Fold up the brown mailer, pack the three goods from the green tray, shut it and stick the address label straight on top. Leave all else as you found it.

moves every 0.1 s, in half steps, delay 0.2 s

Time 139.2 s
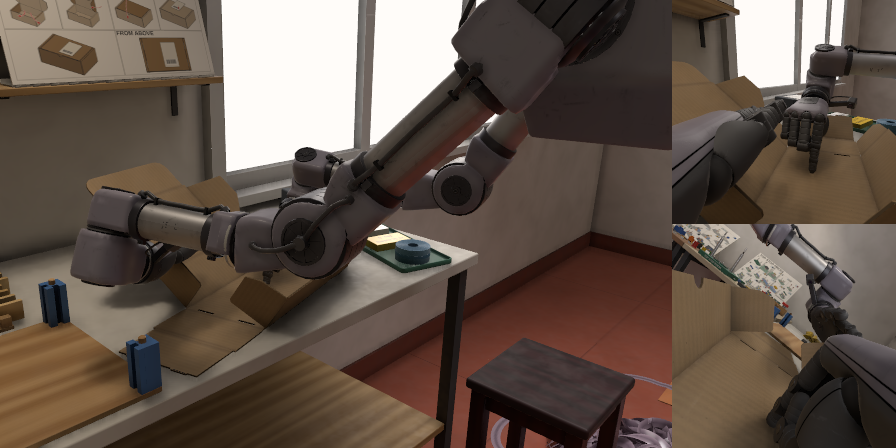C517 R472613521477589461455455423000t521544581i520547625m505543574r489540566l473537560e560566523 L456602489561572533509535407030t555396574i530357597m505347602r480355598l456378585e500558423

L523512491512512511500
L523514489512512509500
L523514489512514509500
L523514489509514506500
L526514485506516499500
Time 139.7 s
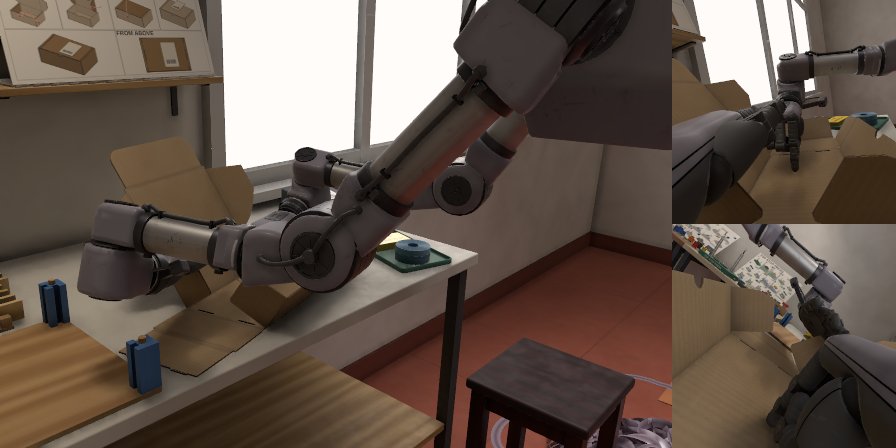C517 R472613521477589461455455423000t521544581i520547625m505543574r489540566l473537560e560566523 L460604485555575536492547412030t555396574i530357597m505347602r480355598l456378585e502560421

L526514483505516495500
L524516483504516493500
L521514486501514494500
hold
L510508500
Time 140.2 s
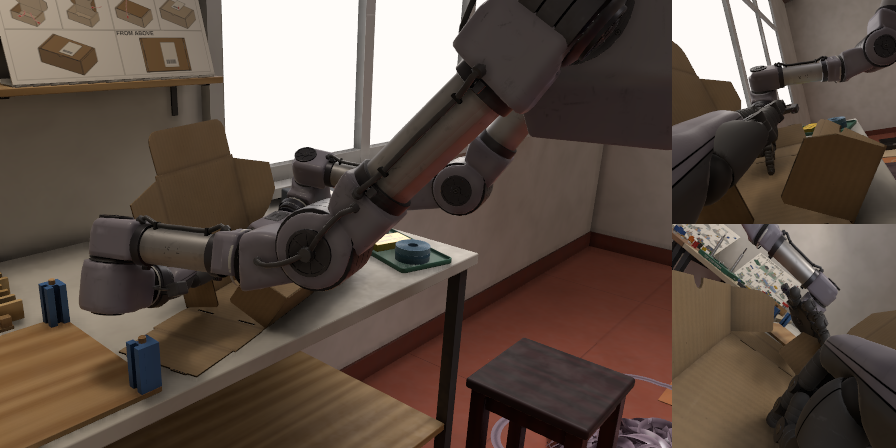C517 R472613521477589461455455423000t521544581i520547625m505543574r489540566l473537560e560566523 L465606481559574533479553418030t555396574i530357597m505347602r480355598l456377584e500558422

hold
Ll500502502
L508508502
L508512502
L508516502l500502502
